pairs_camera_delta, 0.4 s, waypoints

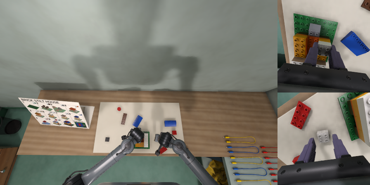R 158 359 837, 0 38 93, -96 -27 11, 46. L -9 324 825, 0 37 93, 2 -93 37, 31. Base. Head 0 68. Camera 1766, 0 -37 -93

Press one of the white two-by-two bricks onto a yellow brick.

R: position x=+1 y=+8 z=+21 rotation rx=+0.0 ry=-0.1 rz=-0.1 | L: position x=+0 y=+0 z=+1 rotation rx=+0.2 ry=+0.0 rz=+0.0 grip=-31 | base forward=+0 left=+0 turn_left=+0.0 | head pan=+0.1 tilt=+0.0
